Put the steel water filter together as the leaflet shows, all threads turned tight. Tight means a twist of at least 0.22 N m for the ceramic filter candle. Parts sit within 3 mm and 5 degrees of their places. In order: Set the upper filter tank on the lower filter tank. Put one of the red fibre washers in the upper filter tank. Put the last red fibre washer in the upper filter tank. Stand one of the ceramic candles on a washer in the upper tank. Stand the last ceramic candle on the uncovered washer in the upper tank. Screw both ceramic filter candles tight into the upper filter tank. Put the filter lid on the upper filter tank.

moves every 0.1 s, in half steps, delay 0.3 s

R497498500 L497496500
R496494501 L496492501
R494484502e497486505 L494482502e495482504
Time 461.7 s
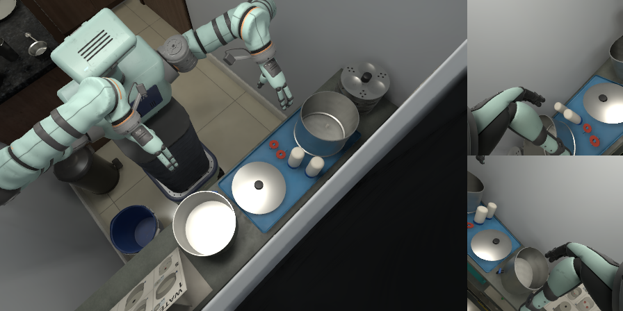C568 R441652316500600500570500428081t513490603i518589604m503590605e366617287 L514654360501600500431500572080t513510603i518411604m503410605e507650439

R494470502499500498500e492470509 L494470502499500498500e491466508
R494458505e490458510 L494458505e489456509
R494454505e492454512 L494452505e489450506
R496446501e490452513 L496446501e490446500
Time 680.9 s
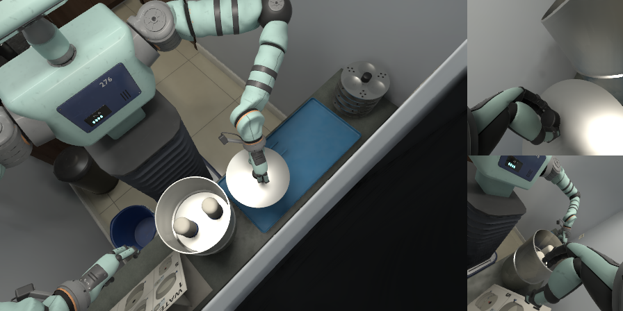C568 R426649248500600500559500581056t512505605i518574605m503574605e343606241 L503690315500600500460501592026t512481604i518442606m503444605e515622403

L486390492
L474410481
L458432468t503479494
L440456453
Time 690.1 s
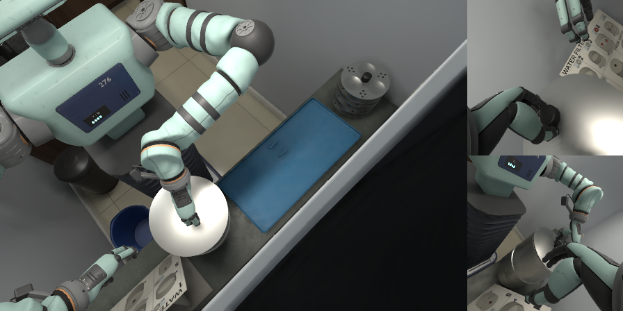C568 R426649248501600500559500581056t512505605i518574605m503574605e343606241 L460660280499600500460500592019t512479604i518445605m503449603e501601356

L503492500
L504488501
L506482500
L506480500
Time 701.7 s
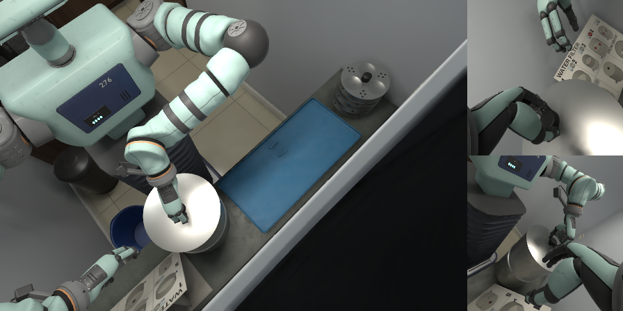C568 R426649248500600500559500581056t512505605i518574605m503574605e343606241 L452660282500600498460501592026t513481604i518441606m504442605e497597353

Lt499500500i500501500m500501500
Lt500501500i500499500m500499500
L499496504t500501500i500498500m500498500
Lt500501500i500498500m500497500
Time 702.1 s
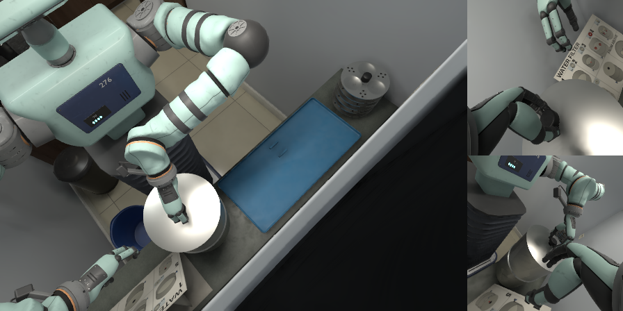C568 R426649248501600500559500581056t512505605i518574605m503574605e343606241 L452660282500600498460501592027t513481605i518441606m503442605e497597353

Lt500502500i500497500m500497500
L500498503t500508500i500492500m500492500
Lm500492500
Lt500505500
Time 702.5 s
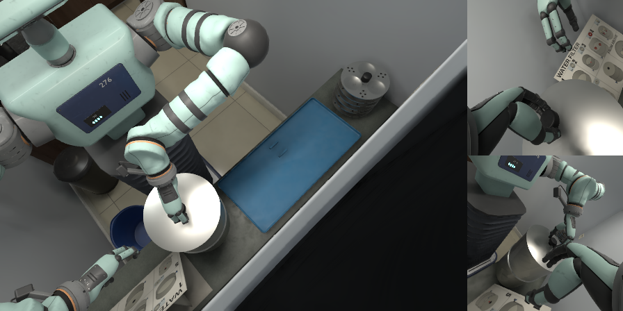C568 R426649248500600500559500581056t512505605i518574605m503574605e343606241 L452659282500600498460501592031t513483605i518439606m503439605e497597353

hold
hold
hold
hold
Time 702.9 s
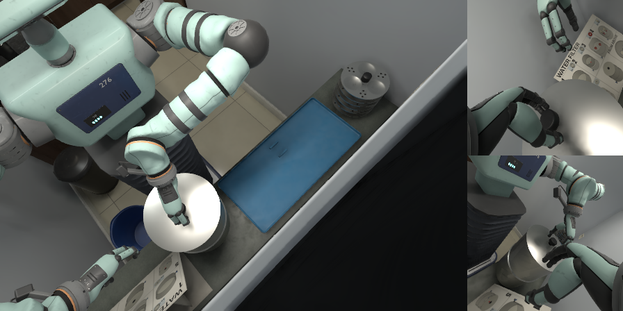C568 R426649248500600500559500581056t512505605i518574605m503574605e343606241 L452660282500600498460501592046t512490605i518431606m503431606e497597353

L500494503
L500490503
L500484503
L502472507
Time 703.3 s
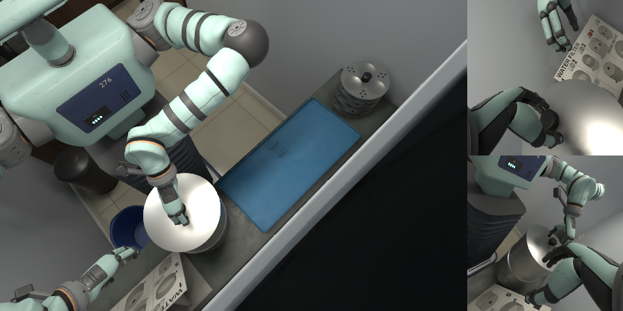C568 R426649248500600500559500581056t512505605i518574605m503574605e343606241 L452660282500600498460501592046t512490605i518431606m503431605e497597353

L503460511
L509450520
L516444532
L522448543
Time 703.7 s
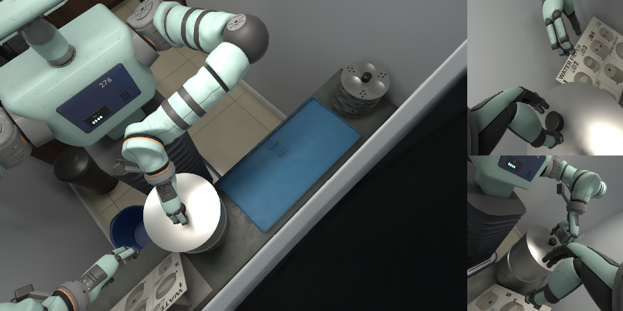C568 R426650248500600500559500581056t512505605i518574605m503574605e343606241 L453655282500600498460501591046t512490605i518431606m503431605e497595354

L526456548
L523468542
L516478529
L509486517
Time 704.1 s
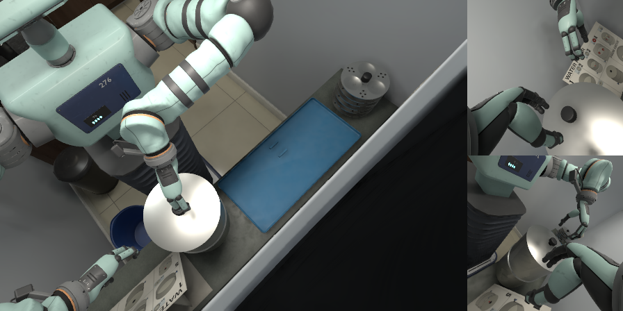C568 R426649248501600500559500581056t512505605i518574605m503574605e343606241 L457644289500600498460502591046t512490605i518431606m503431605e499588362

hold
hold
hold
hold
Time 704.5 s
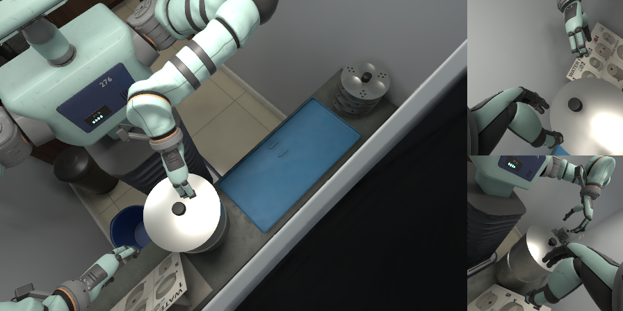C568 R426649248500600500559500581056t512505605i518574605m503574605e343606241 L460641294500600498460502592046t512490605i518431606m503431605e502586370

hold
hold
hold
hold
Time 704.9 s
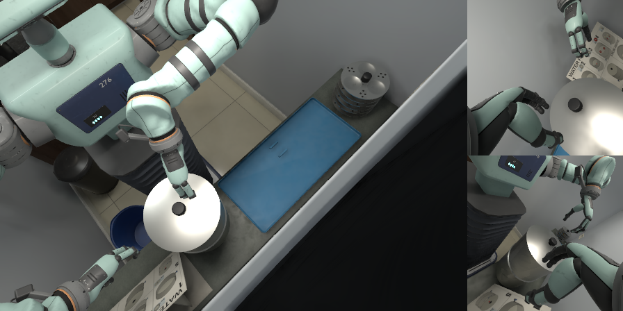C568 R426649248500600500559500581056t512505605i518574605m503574605e343606241 L460641294500600498460501591046t512490605i518431606m503431605e502586370

hold
hold
hold
hold
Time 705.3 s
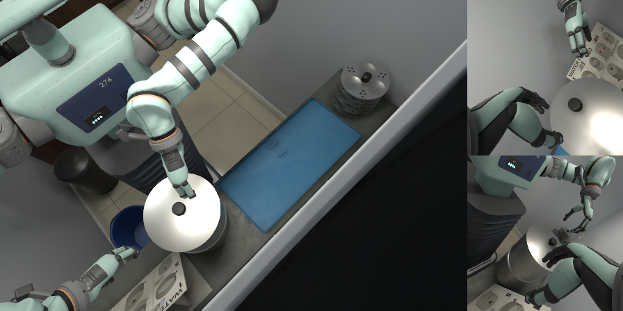C568 R426649248500600500559500581056t512505605i518574605m503574605e343606241 L460641294500600498460501591046t512490605i518431606m503431605e502586370

hold
hold
hold
hold
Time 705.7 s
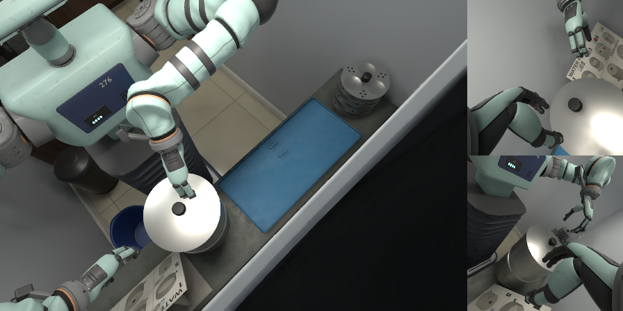C568 R426649248500600500559500581056t512505605i518574605m503574605e343606241 L460641294500600498460501591046t512490605i518431606m503431605e502586370

hold
hold
hold
hold
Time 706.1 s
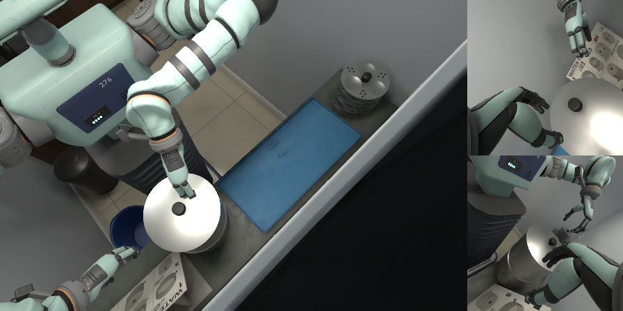C568 R426649248500600500559500581056t512505605i518574605m503574605e343606241 L460641294500600498460501591046t512490605i518431606m503431605e502586370

done
